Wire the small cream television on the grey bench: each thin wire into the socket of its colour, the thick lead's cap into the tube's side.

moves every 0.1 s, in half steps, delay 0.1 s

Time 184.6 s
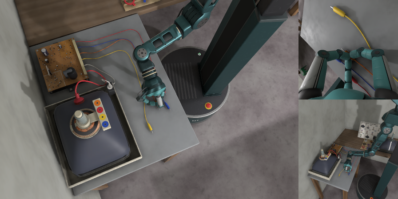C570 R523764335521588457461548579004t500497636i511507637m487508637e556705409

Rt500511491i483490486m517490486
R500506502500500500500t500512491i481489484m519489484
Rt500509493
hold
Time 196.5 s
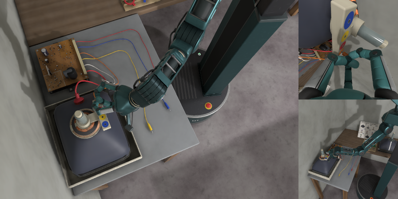C570 R465704317408539508461408508011t500519621i509505635m490506635e543683369

R502518501
R504522499
R504526501
R504526501
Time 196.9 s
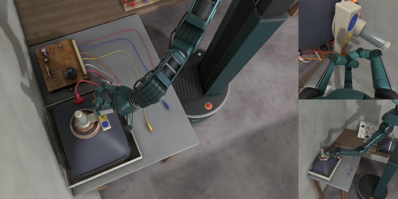C570 R465706317408539508462408508011t500519621i509505635m490506635e544683369

R504528501
R506530500
hold
R506530500
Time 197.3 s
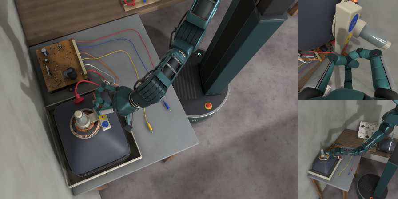C570 R465706317408538507463408509011t500519621i509505635m490506635e544683369

hold
Rm529483467
hold
R504520501501500498500
R502506500502500500500
R502502500t500501500
R502502500500500502500t500501500
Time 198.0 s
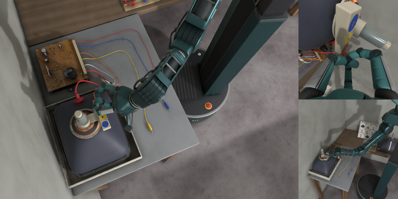C570 R465706317408538508462408508011t500519621i508505635m490506635e544683369

hold
hold
hold
R506502499t500498500i472484467m528484468
R510500499t500488507i480489480m521488481
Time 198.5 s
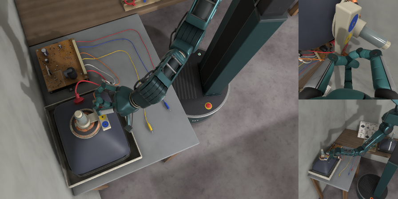C570 R465706317408538507463407509011t500520621i508505635m490506635e544684370

R518500499t500476512i496498495m505497495
R526498497t500468514i507504500m495503501
R534496497t500471512i507504500m494503500
R542492495500500500500t500474510i506503499m495503500
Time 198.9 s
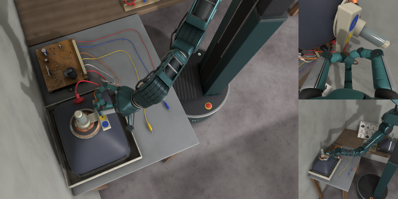C570 R469706316408538507463408509011t500489634i513508636m486508636e546685370

R547492498497502497500t500491503i503502501m497502501
R550498502494504491500t500499500m499500500
R548508508490508484500i499500500
R543520516486510477500
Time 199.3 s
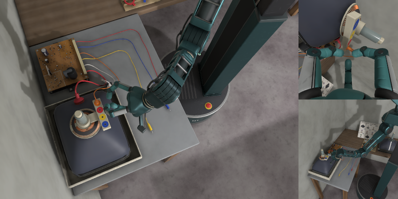C570 R478705316409542508459409512022t500480637i517510637m484510637e550687371

R536530522482512471500
R529536524480512470500
R522538523480514470500
R523540525479514468500
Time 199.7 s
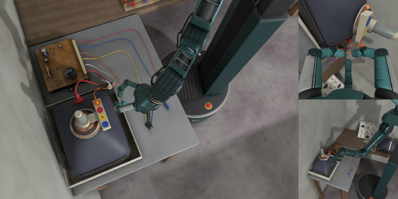C570 R486712321420560508444422527021t500481636i516509637m484509636e549690375

R525540527479514468500
R528544528479514468500
R530544529479514468500
R533544531479514468500
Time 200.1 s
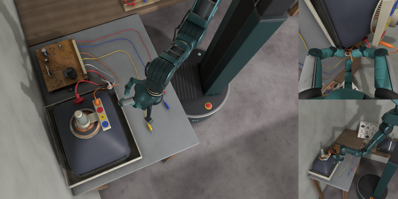C570 R492721326437577505432441544021t500481636i516509637m484509636e548694382

R535546532479514468500
R535546532480514470500
R535544532480516470500
R535540532479516468500
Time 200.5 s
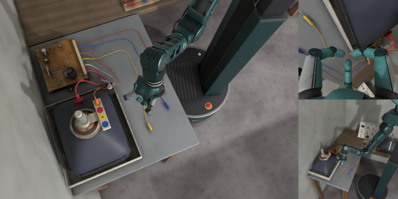C570 R500730332456590499427464558021t500481636i516509637m484509636e550699392

R535538532479514468500
R535538532479514468500
R538536534482514470500
R538534534482514470500
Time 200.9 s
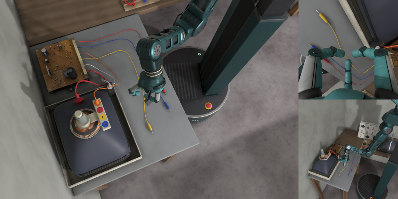C570 R508739339476597489428491569021t500481636i516509637m484509636e554703402

R538532534481514468500
R538530534481516468500
R540528535482516470500
R542526535482516470500
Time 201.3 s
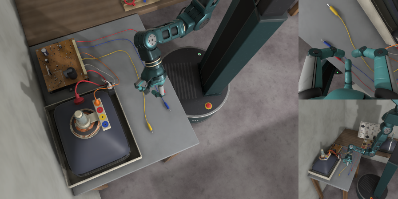C570 R516745345497597477437516576021t500481636i516509637m484509636e560706411

R541526533482516470500
R541528531482516470500
R536536526484516471500
R530542521486514477500
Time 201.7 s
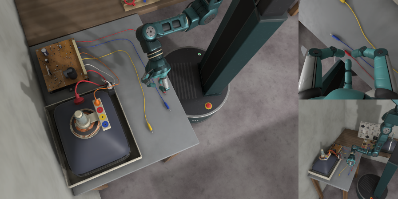C570 R526751352516591463454541579021t500481636i516509637m484509636e568707418

R522548513490510484500
R515546509496506491500
R505530505
hold
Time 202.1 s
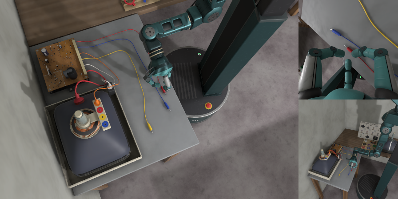C570 R530759354521588457462548579021t500481636i516509637m484509636e570707419

hold
hold
R504508493500502500500
R507518488
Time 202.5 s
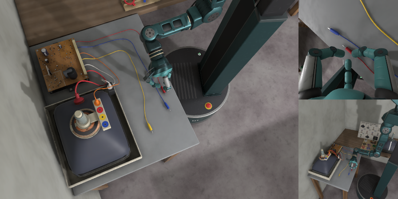C570 R530761353521588457462548580021t500481636i516509637m484509636e570707419

R506522492500502500500
R501520498
R500516500
R500512500
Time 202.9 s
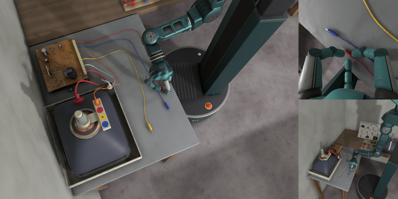C570 R531765353521588457463547580021t500481636i516509637m484509636e570707419

R500506500
hold
R500502500
hold
Rt500503500i498499500m502499500
Rt500505500i496498500m504498500
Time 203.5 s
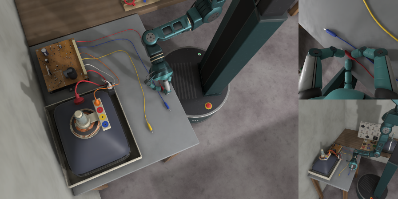C570 R531765353520588457463547580020t500481636i515509636m484509636e570707419

hold
Rt500504500i496498500m504498500
Rt500504500i496498500m504498500
Rt500504500i499499500m502499500
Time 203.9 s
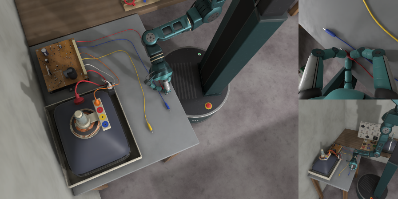C570 R530765353520588457463547580010t500488636i512507636m488507637e570707419

Rt500504500i501500500m500500499
Rt500505500m500500499
hold
Rt500505500
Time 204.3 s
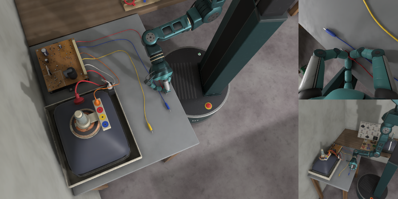C570 R531765353521588457463548580008t500491637i512507636m487507637e570707419

Rt500505500
Rt500505500
hold
Rt500501499i496498498m504498498
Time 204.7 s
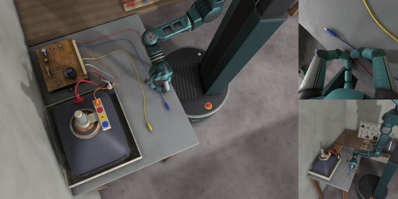C570 R531765353521588457463548580005t500495636i512507637m487507637e570707419

Rt500506495i489494492m511494492
Rt500510491i483490486m517490486
Rt500511491i482489484m519489484
Rt500507495
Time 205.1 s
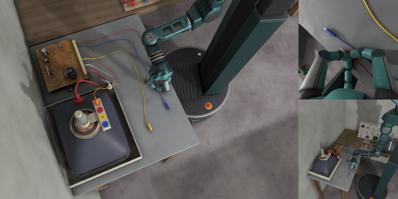C570 R531765353521588457463548580003t500502630i512507636m488507636e570707419

hold
hold
hold
hold
R500500500
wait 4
Rt500508496
Rt500513490i488493492m512493492
